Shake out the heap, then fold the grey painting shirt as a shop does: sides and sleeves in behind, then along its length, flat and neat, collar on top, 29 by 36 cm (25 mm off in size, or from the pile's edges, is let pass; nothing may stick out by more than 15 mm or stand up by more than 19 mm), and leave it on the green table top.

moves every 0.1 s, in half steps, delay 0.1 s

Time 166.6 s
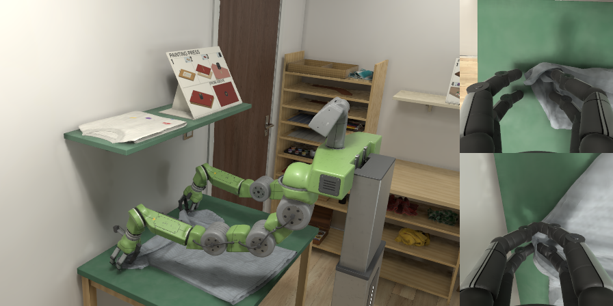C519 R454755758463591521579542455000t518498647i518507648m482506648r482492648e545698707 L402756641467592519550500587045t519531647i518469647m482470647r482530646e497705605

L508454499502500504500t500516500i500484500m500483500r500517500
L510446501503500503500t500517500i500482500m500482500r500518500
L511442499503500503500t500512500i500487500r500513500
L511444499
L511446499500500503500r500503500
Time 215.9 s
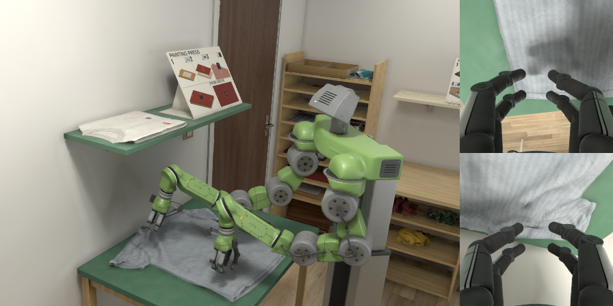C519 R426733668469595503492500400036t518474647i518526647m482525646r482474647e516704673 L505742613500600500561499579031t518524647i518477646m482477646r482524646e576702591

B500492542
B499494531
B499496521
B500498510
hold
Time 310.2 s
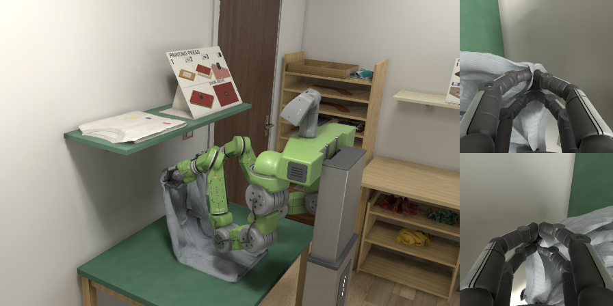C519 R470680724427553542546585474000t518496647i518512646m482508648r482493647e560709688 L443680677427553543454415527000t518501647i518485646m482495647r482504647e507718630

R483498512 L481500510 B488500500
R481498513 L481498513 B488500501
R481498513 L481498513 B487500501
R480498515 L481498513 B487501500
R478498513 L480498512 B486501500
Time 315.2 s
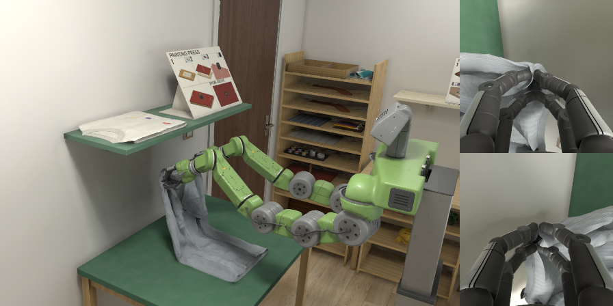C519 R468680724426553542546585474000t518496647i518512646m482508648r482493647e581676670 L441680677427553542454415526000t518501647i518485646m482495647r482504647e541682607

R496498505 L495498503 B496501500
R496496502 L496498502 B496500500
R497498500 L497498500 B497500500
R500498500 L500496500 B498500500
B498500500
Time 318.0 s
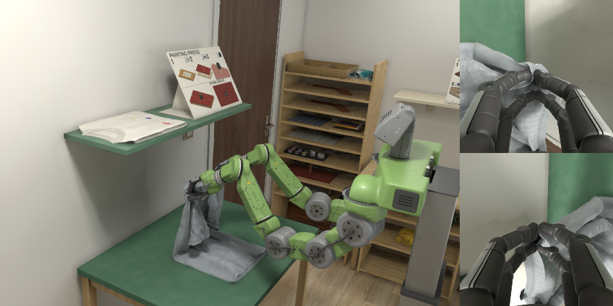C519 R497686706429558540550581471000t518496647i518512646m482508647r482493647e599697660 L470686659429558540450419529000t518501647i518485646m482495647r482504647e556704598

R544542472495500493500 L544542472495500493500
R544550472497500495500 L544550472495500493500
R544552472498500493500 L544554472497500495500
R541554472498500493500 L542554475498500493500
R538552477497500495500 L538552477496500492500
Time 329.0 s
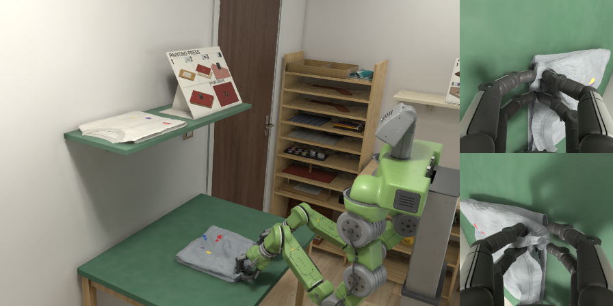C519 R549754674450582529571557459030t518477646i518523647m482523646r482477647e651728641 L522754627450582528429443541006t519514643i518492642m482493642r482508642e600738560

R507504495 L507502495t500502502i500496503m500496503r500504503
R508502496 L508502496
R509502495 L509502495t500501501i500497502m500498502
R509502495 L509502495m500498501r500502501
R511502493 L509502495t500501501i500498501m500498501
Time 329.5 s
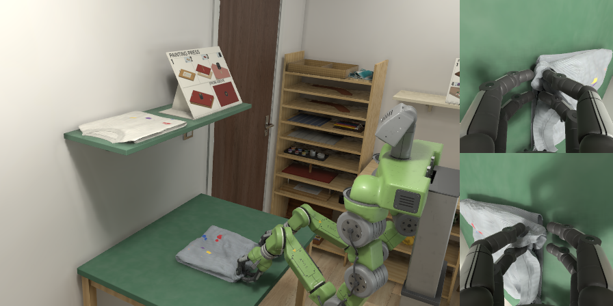C519 R551755673450582528571557459030t518477646i518523647m482523646r482477647e654728641 L524755626450582528429443541013t519516646i518487645m482489645r482512645e602739558

R512498492498500496500 L514500493500500497500
R516498490497500495500 L516498490497500495500
R520496488497500495500 L520496488495500493500e499502502
R522496487495500493500 L522494490495500493500e500502500
R519494487495500493500 L522494490496500492500e500500500
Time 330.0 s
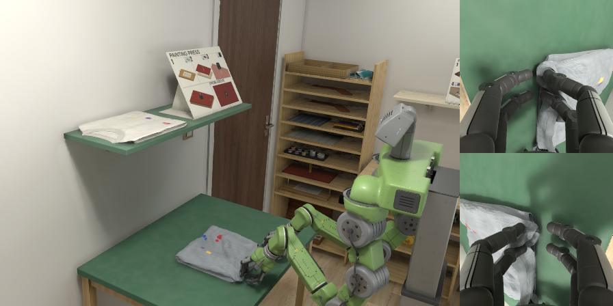C519 R555755670454585526573553458030t518477646i518523647m482523646r482477647e655727640 L528755624454585526427447543014t519517646i518486646m482488646r482513645e603739557

R516494490496500492500 L518494491496500492500r500501500e496498505
R512490492496500492500 L514490493495500491500t500502500i500494501m500493501r500506501
R509484492495500491500 L511484496493500489500t500506500i500491501m500489501r500510501
R505474494493500489500 L507476498493500489500
R504468493493500489500 L508470499495498491500i500495500
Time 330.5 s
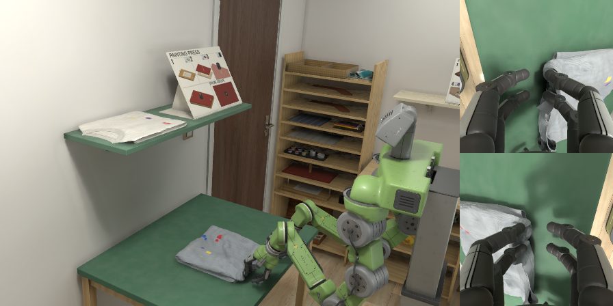C519 R558752668460589523577546456030t518477646i518523647m482523646r482477647e654725641 L532752622460589523423454545024t519521646i518480647m482481646r482520646e601738559

R505468494493500489500 L508468499495498491500r500502500
R505470494493500489500 L506470499493500489500
R503476497495500491500 L503474500493502489500
R501482498495500491500 L503482500495500491500
L503492500497500495500
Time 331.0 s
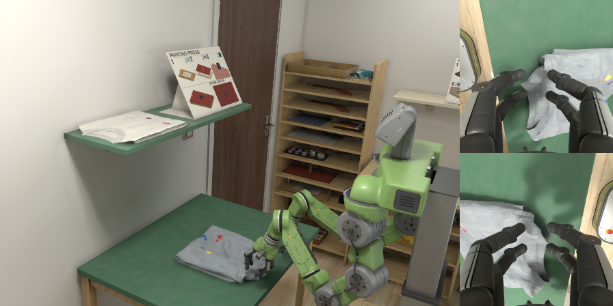C519 R559745667468593518581537454030t518477646i518523647m482523646r482477647e647720642 L533745622469593518419464547030t519523646i518477647m482477647r482523646e595733565

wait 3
L501498498
hold
hold
R497492500502500501500 L499492502502500501500
R495482503502500504500 L495484503502500504500
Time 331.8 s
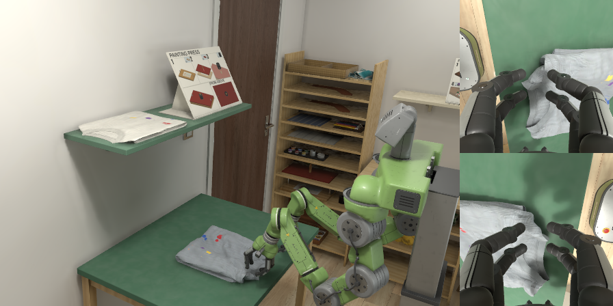C519 R559744667470594517581535453030t518477646i518523647m482523646r482477647e645719642 L533744622470594517419465547030t519523646i518477647m482477647r482523646e594731566

R488468508503500505500e497500500 L488470508503500505500e494484508
R483456512505500507500 L483456512505500507500
R476446514505500507500 L477444515505500507500
R473440517505500507500 L474440515504500508500
R473440517504500508500 L473438517504500508500
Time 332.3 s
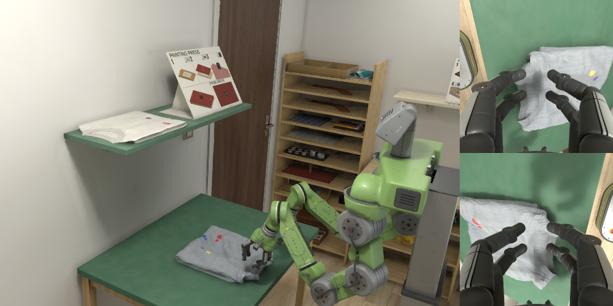C519 R554734670465591520579540454030t518477646i518523647m482523646r482477647e640716644 L528734625465592520421460546030t519523646i518477647m482477647r482523646e590726571

R476444516502500507500 L476444516505500507500
R483454512505500507500 L483454512505500507500
R489466507505500507500 L489468507504500508500
R495482503503500505500 L495482503
R499492502
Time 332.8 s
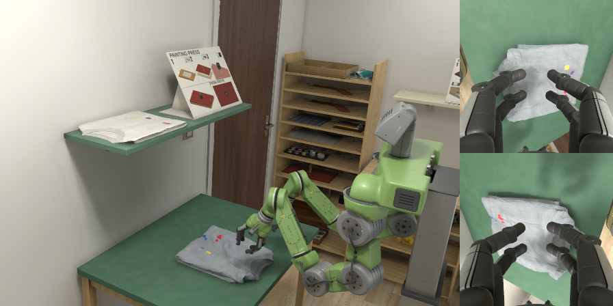C519 R548723673460589523577546456030t518477646i518523647m482523646r482477647e635712645 L523723629460589523423454545030t519523646i518477647m482477647r482523646e586722575

L501498498
L501498498
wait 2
R485494508 L485494508
R469490518e482496506 L469490518e477482518
R460488524e459486515 L460488524
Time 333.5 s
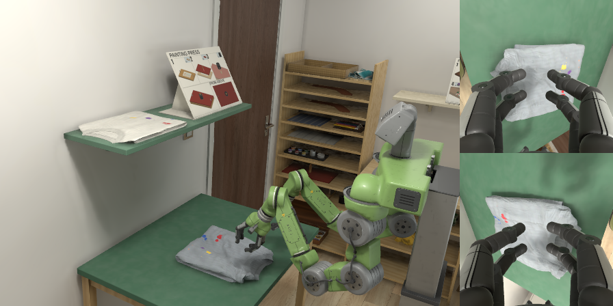C519 R546721675459588524576547456030t518477646i518523647m482523646r482477647e631711646 L521721630459588523424453544030t519523646i518477647m482477647r482523646e583720577

R462488523 L461488522
R478490513 L478492513
R495492503 L495494503
hold
hold
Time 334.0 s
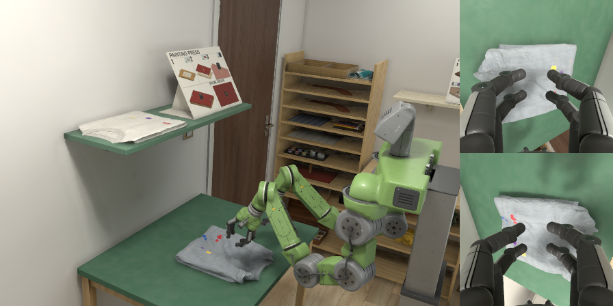C519 R539720679459588523577547456030t518477646i518523647m482523646r482477647e626709648 L514720634460589523423453545030t519523646i518477647m482477647r482523646e579718581

hold
hold
R500502500 L500500500
R500502500 L500500500
hold
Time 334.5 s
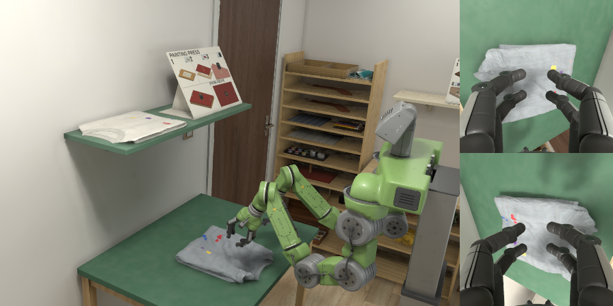C519 R539720679459588523576547456030t518477646i518523647m482523646r482477647e626709648 L514720634459588523424453544030t519523646i518477647m482477647r482523646e579718581

hold
R485500508 L485498508
R469500518 L469498518
R460498524 L460500524
R461498522 L461500522
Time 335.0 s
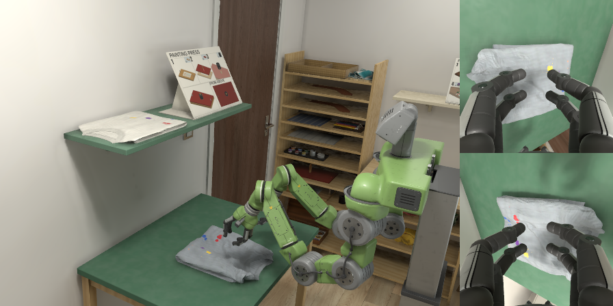C519 R534720682459588523577547456030t518477646i518523647m482523646r482477647e621708650 L508720637459589523423453544030t519523646i518477647m482477647r482523646e575716584

R477498512 L478498513
L495496503
L504496498
hold
hold
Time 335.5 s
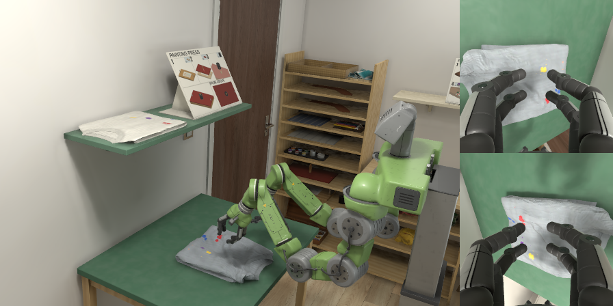C519 R531720684459588523576547456030t518477646i518523647m482523646r482477647e618707651 L505720639459588523424453544030t519523646i518477647m482477647r482523646e573715585

hold
Re492508504 L495506503496500492500t500506500i500494500m500494500r500506500
L490512509493500486500t500508500i500492500m500492500r500507500
L481520520490500484500
L473530527490500484500i500497500
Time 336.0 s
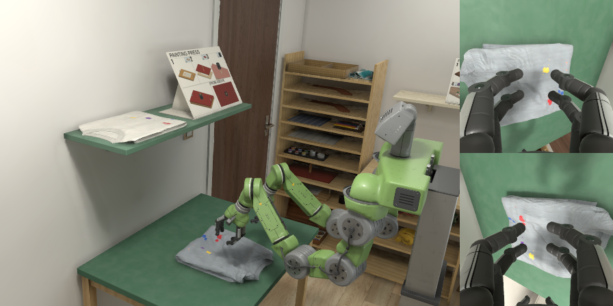C519 R531720684459588524576547456030t518477646i518523647m482523646r482477647e617708651 L503722641465592520421460546042t519529646i518471647m482472647r482528647e571713587

L467540533490500484500
L466546534490500484500r500501500
L467548533491500482500e458480535
Re497500503 L470548530493500484500
L477548525492500485500
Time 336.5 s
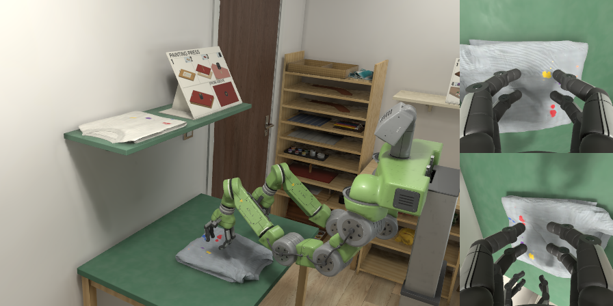C519 R531720684459588523576547456030t518477646i518523647m482523646r482477647e617709651 L494735650483598510415480549045t519531646i518470647m482469647r482530647e558705597

L482542519492500485500
L492540509495500491500
L497538503
L500540500500500500500
L500540500
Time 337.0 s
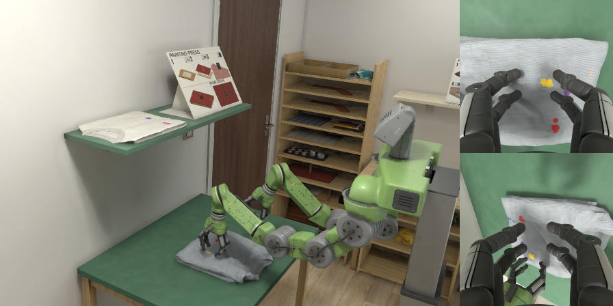C519 R531720684459588523576547456030t518477646i518523647m482523646r482477647e617708651 L491747653491599505414489550045t519531646i518470647m482469647r482530647e554703600

L500538500498500499500
L501534498
L501524498498500499500
L501516498
hold
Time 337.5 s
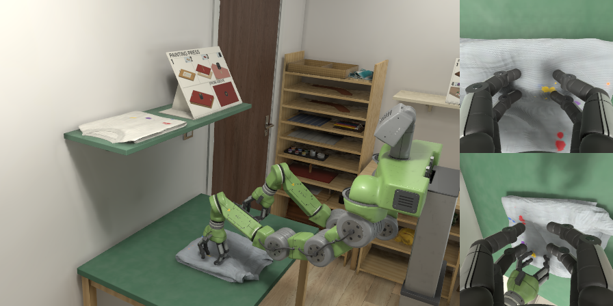C519 R531720684459588523576547456030t518477646i518523647m482523646r482477647e617708651 L491755653492600504414491550045t519531646i518470647m482469647r482530647e554704600

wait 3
Li500499500
hold
hold
L503494500
L504486498
L503474497
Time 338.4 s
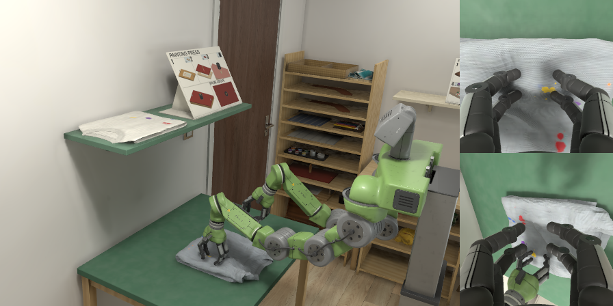C519 R531720684459588523576547456030t518477646i518523647m482523646r482477647e617708651 L491754653492600504414491550045t519531646i518470646m482469647r482530647e554704600

L503466497
L503460497
L505460497
L505462497
L511468493
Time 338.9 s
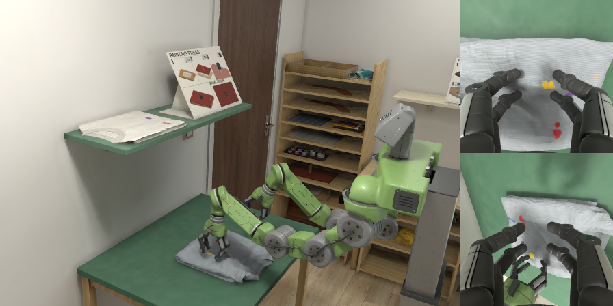C519 R531720684459588523576547456030t518477646i518523647m482523646r482477647e617708651 L492745652492600504414491550045t519531646i518469646m482469647r482530647e554701600

L529476480
L549482466
L560486459
L557488459500500497500
L536494475
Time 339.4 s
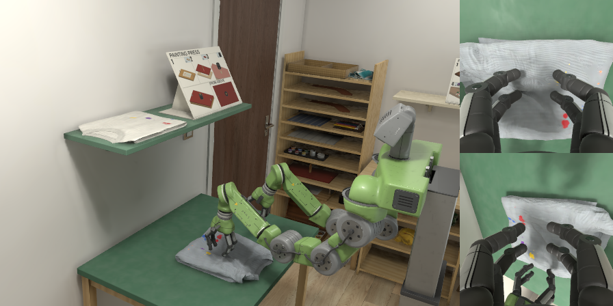C519 R531720684459588523576547456030t518477646i518523647m482523646r482477647e617708651 L500740647491599505414490550045t519531646i518469647m482469647r482530647e560705595

L513498490
hold
hold
L515506494498500499500
L532514490497500497500
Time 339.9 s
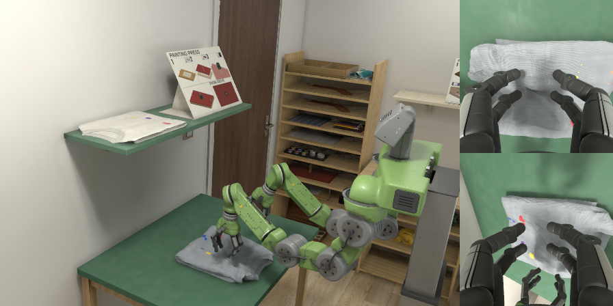C519 R530720684459588523576547456030t518477646i518523647m482523646r482477647e617708651 L505740643493600504414492550045t519531646i518469647m482469647r482530647e563707593

L539522488498500496500
L535526490498500496500
L522530492
L510530498
L506532499
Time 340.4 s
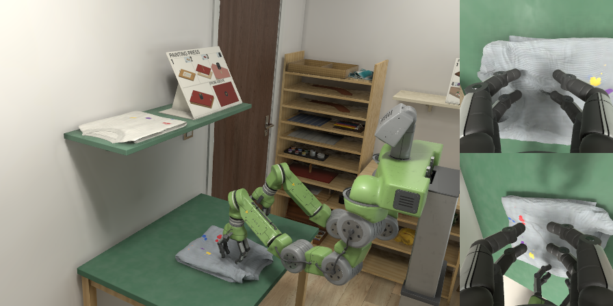C519 R531720684459588523576547456030t518477646i518523647m482523646r482477647e617708651 L512747641495600503414494550045t519531646i518469647m482469647r482530647e568712590

L503532500
L504532498
L503528500
L503522500
L503514500
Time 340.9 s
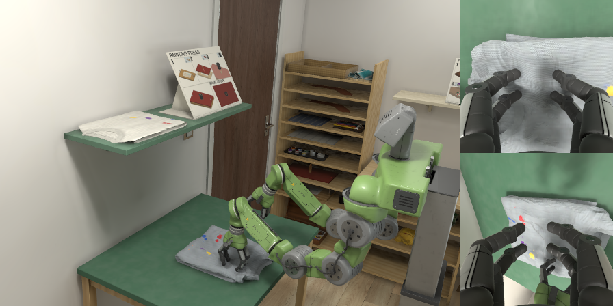C519 R531720684459588523576547456030t518477646i518523647m482523646r482477647e617708651 L513754641495600502414495550045t519531646i518469646m482469647r482530647e569715589

hold
L501502498t500500501
hold
L501498498i500500501
L503490497
L504478495
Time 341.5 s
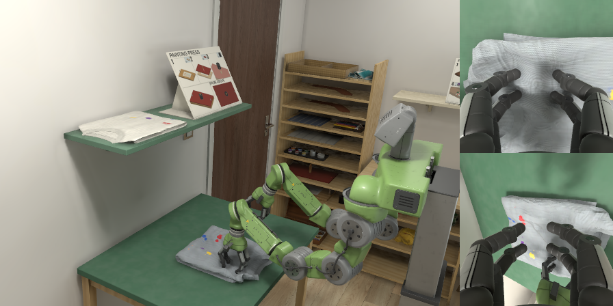C519 R531720684459588523576547456030t518477646i518523647m482523646r482477647e617708651 L513756641495600502414494550045t519531647i518470647m482469647r482530646e569716589

L504464495
L505454494i500500499
L506458492
L509468489
L515482479
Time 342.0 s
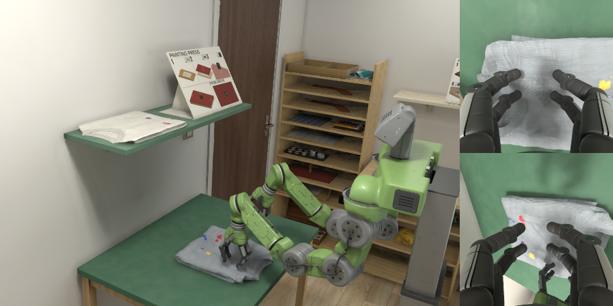C519 R531720684459588523576547456030t518477646i518523647m482523646r482477647e617708651 L514747640495600503414494550045t519531647i518470646m482469647r482530646e570711589

L522492471
L524498468
L523500470
L517506480
L508514491
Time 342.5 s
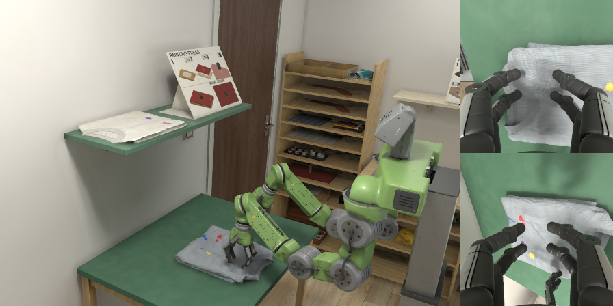C519 R531720684459588523576547456030t518477646i518523647m482523646r482477647e617708651 L518746634495600503414494550045t519531647i518470646m482469647r482530646e574713584

L504524495
L504532495
L504536495
L503536497
L503528497
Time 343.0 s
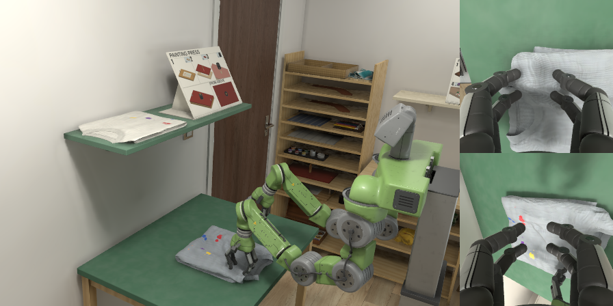C519 R531720684459588523576547456030t518477646i518523647m482523646r482477647e617708651 L520753632495600502414495550045t519531647i518470646m482469647r482530646e576718581

L501518498
L501508498
Lt500500499
hold
hold
L503492500i500499501
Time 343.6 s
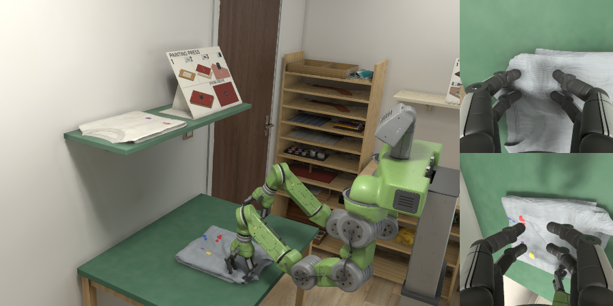C519 R531720684459588523576547456030t518477646i518523647m482523646r482477647e617708651 L520757632495600503414494550045t519531646i518470646m482469647r482530646e577720581

L500484500
L499472502
L499460502
L497454503
L496452505
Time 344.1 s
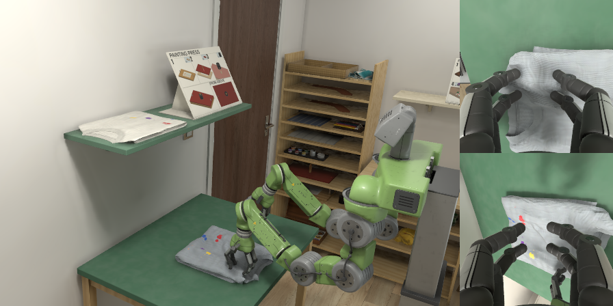C519 R531720684459588523576547456030t518477646i518523647m482523646r482477647e617708651 L519749632495600502414494550046t519531646i518469647m482469647r482530646e575715582

L495458506
L492466506
L480474515
L467478524502500501500
L451482537503500503500
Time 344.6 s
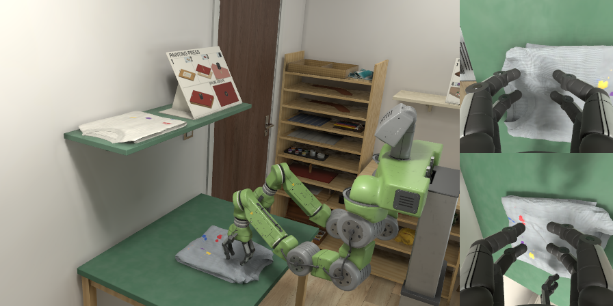C519 R531720684459588523576547456030t518477646i518523647m482523646r482477647e617708651 L515741635495600502414495550046t519531646i518469647m482469647r482530646e572709585

L443486544502500504500
L450488539502500504500
L463490529502500504500
L481494513
L497496503503500503500
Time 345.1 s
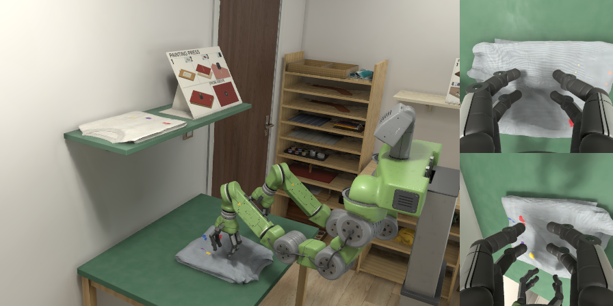C519 R530720684459588523576547456030t518477646i518523647m482523646r482477647e617708651 L502739645493600503414492550046t519531646i518469647m482469647r482530646e561703594

hold
hold
hold
L500500500
L501502498
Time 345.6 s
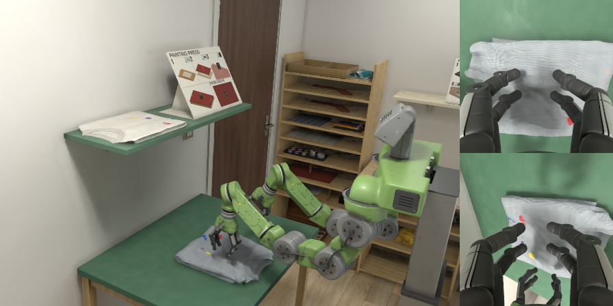C519 R531720684459588523576547456030t518477646i518523647m482523646r482477647e617708651 L503739645492600504414491550046t519531646i518469647m482469647r482530646e561704594

L501508498498500499500
L503516497497500497500
L500526497498500496500
L500534497
L498540496500500497500
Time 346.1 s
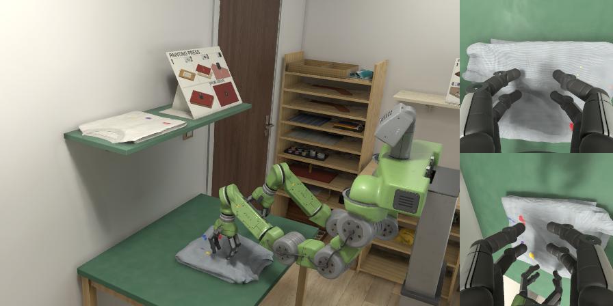C519 R531720684459588523576547456030t518477646i518523647m482523646r482477647e617708651 L502744644495600503413494550046t519531646i518469647m482469647r482530646e561706594

L499540494497500497500
L501540496497500497500
L503538497
L500532497500500497500
L500524497
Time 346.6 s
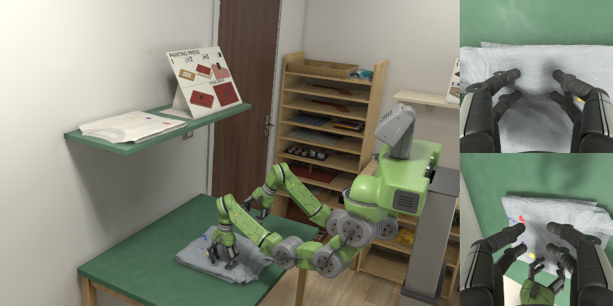C519 R531720684459588523576547456030t518477646i518523647m482523646r482477647e617708651 L502755644498600501413497550046t519531646i518469647m482469647r482530646e560709594

L501520498498500499500i500501499
L503516497
L503514497t500500501
L503512497
hold
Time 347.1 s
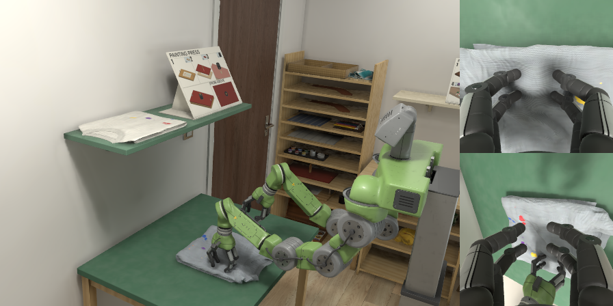C519 R531720684459588523576547456030t518477646i518523647m482523646r482477647e617708651 L502757644498600501413498550044t519530647i518470646m482470646r482530646e560710594

Li500499501
L503510497
Lr500501501
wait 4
Lr500502501
Lt499501500
hold
hold
Lt500501500
hold
Li500499501
hold
L503508497
L503504497t501501501r500503500
L503498497
L501488498
